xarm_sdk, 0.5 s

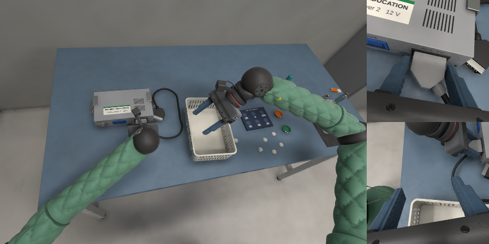R 667 -116 233, 1 67 -74, 100 -1 0, 70. L 827 46 39, 70 -12 -71, -18 -98 0, 52. Camera 420 153 785, 41 -32 -85, -39 -91 15
right.set_servo_cartesian([667.4, -115.7, 233.4, 179.9, -42.0, 89.4])
right.set_gripper_position(539)
left.set_servo_cartesian([827.4, 46.4, 38.6, -179.7, -45.0, -10.4])
left.set_gripper_position(400)

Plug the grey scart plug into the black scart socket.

right.set_servo_cartesian([667.7, -116.0, 233.7, 180.0, -42.0, 89.3])
left.set_servo_cartesian([825.6, 47.2, 43.4, -179.9, -44.7, -9.9])
left.set_gripper_position(539)
